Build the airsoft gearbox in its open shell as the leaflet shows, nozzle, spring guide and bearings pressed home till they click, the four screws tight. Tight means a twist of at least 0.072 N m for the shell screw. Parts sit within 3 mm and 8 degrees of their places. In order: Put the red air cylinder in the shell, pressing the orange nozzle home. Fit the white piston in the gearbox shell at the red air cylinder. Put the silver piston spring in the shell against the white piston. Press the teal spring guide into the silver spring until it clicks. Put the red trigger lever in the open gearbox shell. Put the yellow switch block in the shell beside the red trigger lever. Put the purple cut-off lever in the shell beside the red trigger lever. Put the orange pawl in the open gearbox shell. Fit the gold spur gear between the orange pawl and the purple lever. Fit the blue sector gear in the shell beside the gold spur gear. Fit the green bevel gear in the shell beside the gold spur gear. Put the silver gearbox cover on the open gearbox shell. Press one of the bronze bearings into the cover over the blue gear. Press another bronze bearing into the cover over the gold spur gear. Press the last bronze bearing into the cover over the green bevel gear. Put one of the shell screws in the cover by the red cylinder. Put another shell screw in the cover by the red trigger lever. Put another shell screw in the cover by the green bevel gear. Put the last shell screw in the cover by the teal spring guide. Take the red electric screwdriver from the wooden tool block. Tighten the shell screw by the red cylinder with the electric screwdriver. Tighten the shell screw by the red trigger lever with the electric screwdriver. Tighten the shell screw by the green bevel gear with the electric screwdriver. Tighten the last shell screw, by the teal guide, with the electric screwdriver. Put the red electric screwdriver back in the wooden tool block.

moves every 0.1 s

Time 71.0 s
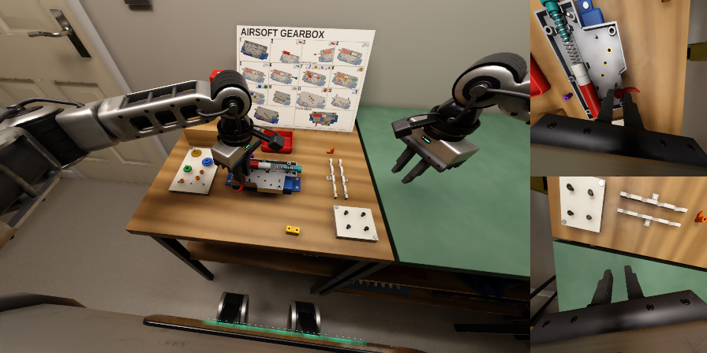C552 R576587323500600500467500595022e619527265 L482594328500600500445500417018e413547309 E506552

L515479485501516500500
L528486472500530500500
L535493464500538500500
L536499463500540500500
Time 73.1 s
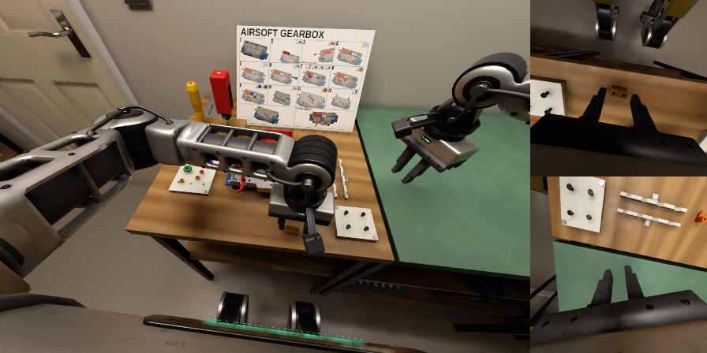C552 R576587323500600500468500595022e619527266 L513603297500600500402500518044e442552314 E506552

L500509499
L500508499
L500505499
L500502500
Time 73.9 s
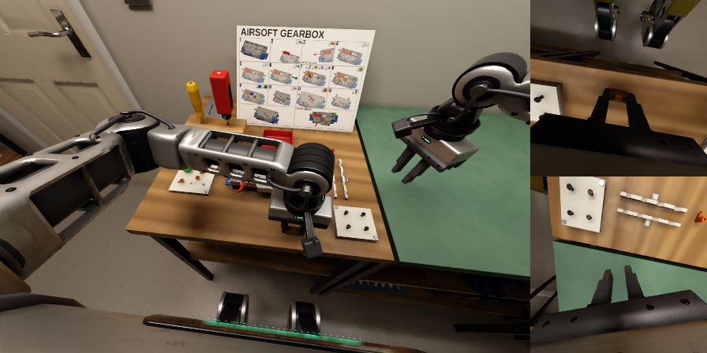C552 R576587323500600500467500595022e619527266 L513606297500600500402500518029e442553313 E506552

hold
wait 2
L500490500
L498478502
L492464510
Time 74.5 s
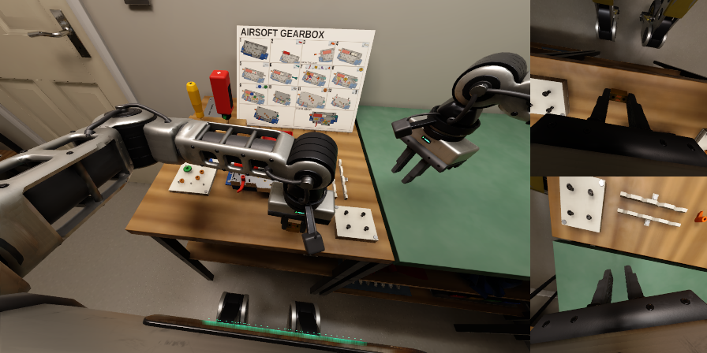C552 R576587323500600500467500595022e619527266 L512600298500600500402500518030e442551314 E506552

L483457520500499500500
R500500500 L472466533500498500500
L463481543500497500500
L458492549499496500500
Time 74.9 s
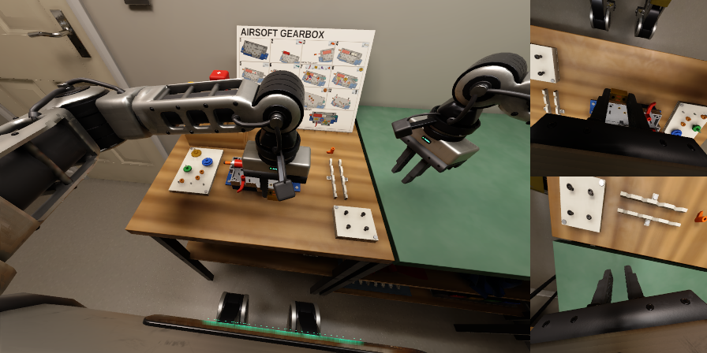C552 R576587323500600500467500595022e619527265 L499587312501600500401501515030e430543315 E506552

L457496550500497500500
L459500548500497501500
L463505544500497501500
L475512530
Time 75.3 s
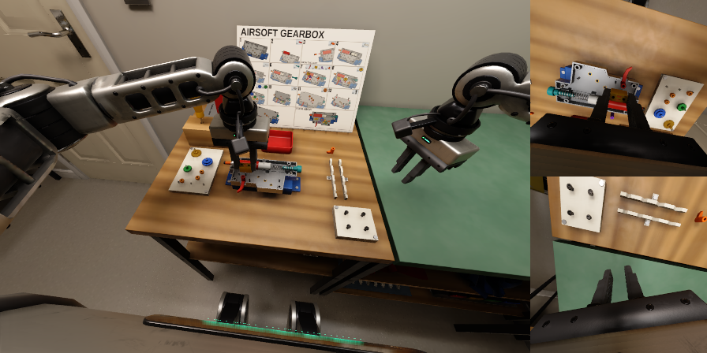C552 R576587323500600500467500595022e619527265 L483588332500600499401500510030e415541311 E506552

L487517514501499500500
L496513504
hold
L501501499
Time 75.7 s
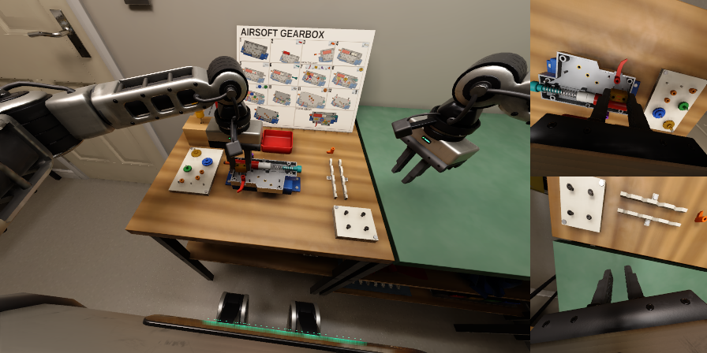C552 R576587323500600500468500595022e619527265 L481592334500600500400500510030e413542310 E506552

hold
hold
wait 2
L500501500
L500502500500501500500
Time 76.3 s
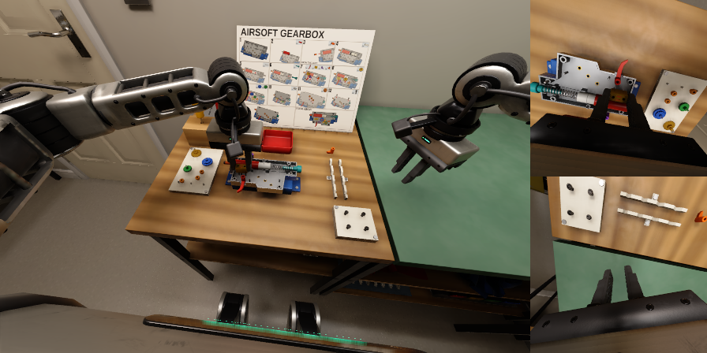C552 R576587323500600500467500595022e619527265 L481593334500600500401500510030e413543310 E506552

L500503500
L500503500
L500503500
L500504500
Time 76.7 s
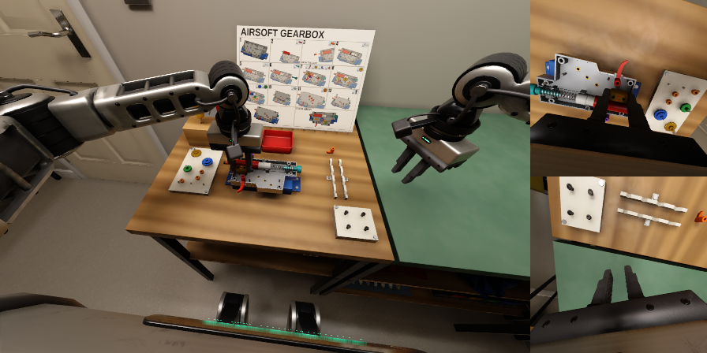C552 R576587323500600500467500595022e619527265 L481594333500600500401500511030e413543310 E506552

L500505500
L500506500
L500505500
L500505500
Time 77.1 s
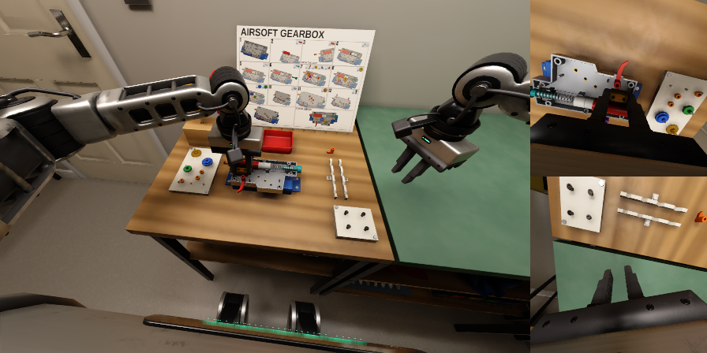C552 R576587323500600500467500595022e619527265 L481596333500600500401500511030e413544310 E506552

hold
hold
hold
L500501500500500500510
L500501500500500500507
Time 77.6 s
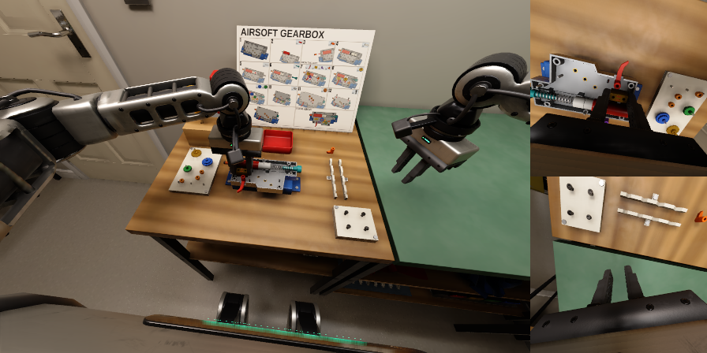C552 R576587323500600500467500595022e619527265 L481597333500600500401500511040e413544310 E506552

hold
hold
hold
hold
L500493500
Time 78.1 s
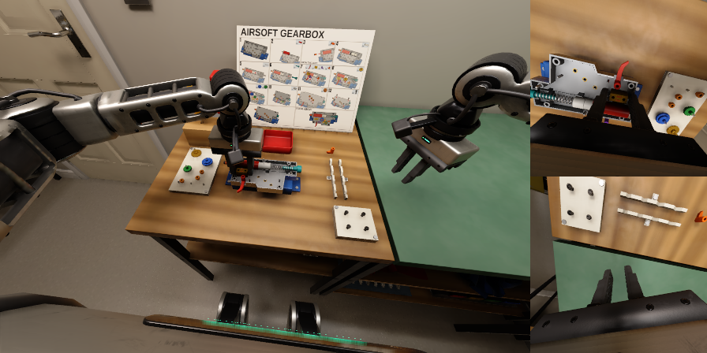C552 R576587323500600500467500595022e619527265 L481597333500600500401500511037e413545310 E506552

L501485503500500500487
L503480515
L506481529500499500500
L508491542500498500500
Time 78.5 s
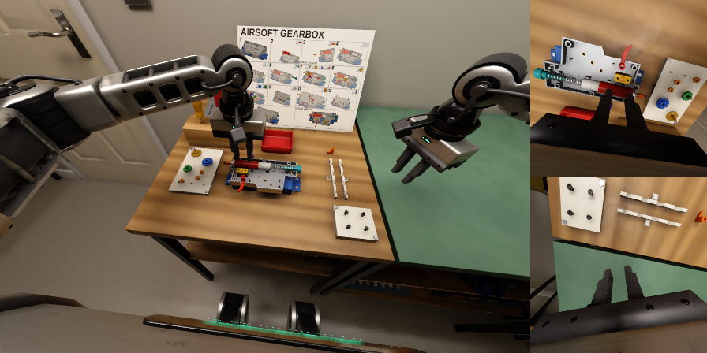C552 R576587323500600500468500595022e619527265 L483589342500600500400500510024e416541312 E506552

L510505548500498500500
L509520543
L506530532
L503529518501499500500
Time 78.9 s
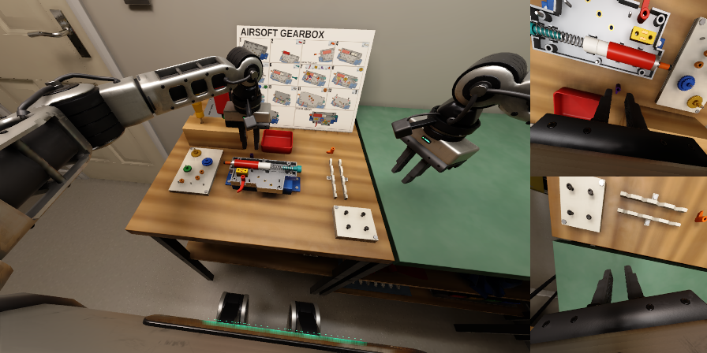C552 R576587323500600500468500595022e619527265 L486598358500600499400500508024e427542315 E506552

L501521507
L500511501501500500500
hold
L500501500
hold
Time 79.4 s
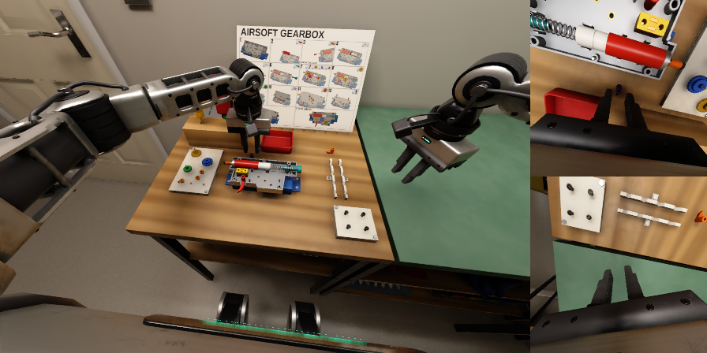C552 R576587323500600500467500595022e619527265 L486602359500600500400500508024e429544314 E506552

hold
L500504500500501500500
L500508500
L500509500500502500500
L500508500500502500500
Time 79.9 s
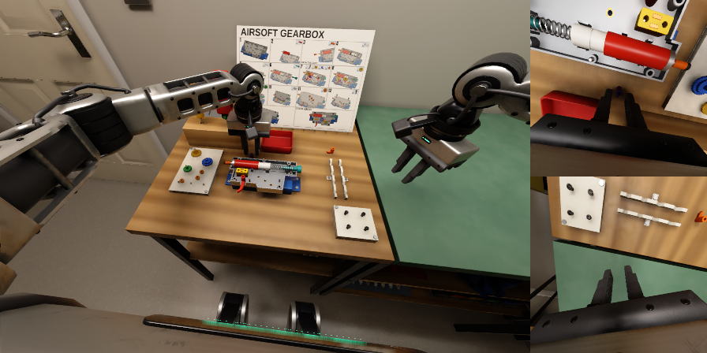C552 R576587323500600500467500595022e619527265 L486605359500600500400500509024e429546314 E506552

L500505500
hold
hold
L500500500500500500484
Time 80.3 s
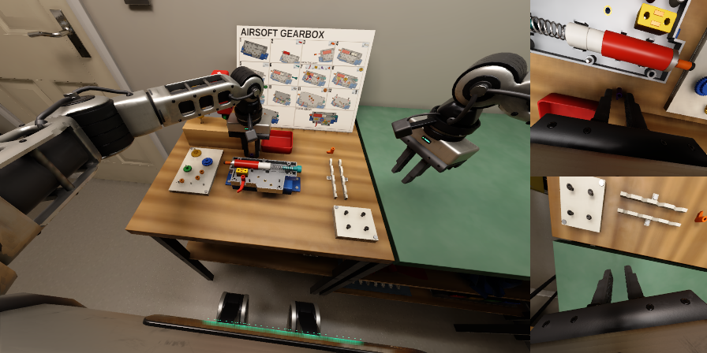C552 R576587323500600500467500595022e619527265 L486606359500600500401500510024e429546314 E506552

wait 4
L500500500500500500497
hold
hold
L500489500
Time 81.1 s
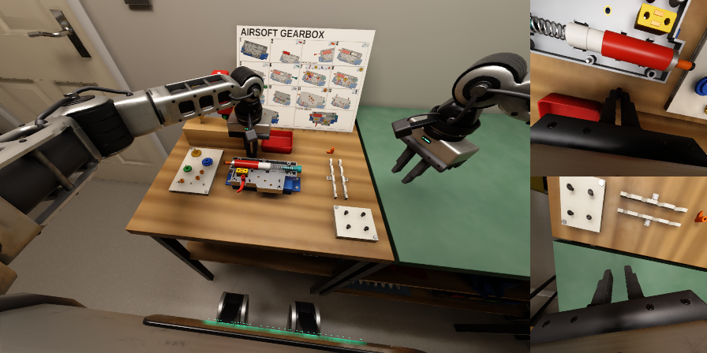C552 R576587323500600500467500595022e619527265 L486606359500600500401500510010e429546314 E506552

L500478499500502500500
L500465493500511500500
L501460487500521500500
L501467481500530500500
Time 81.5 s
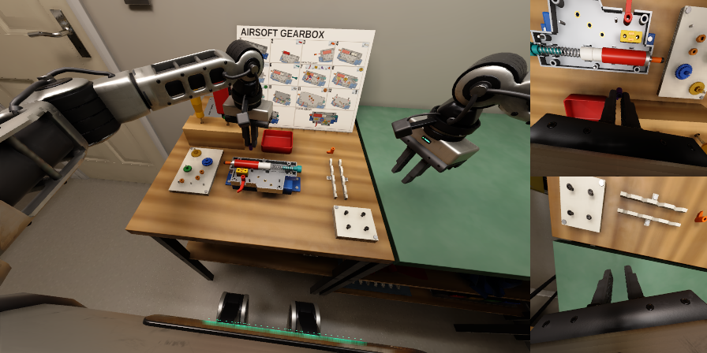C552 R576587323500600500468500595022e619527265 L486591355500600501405500531010e426540315 E506552

L501481477500535500500
L501492475499538500500
L501495476500539500500
L501497476500540500500
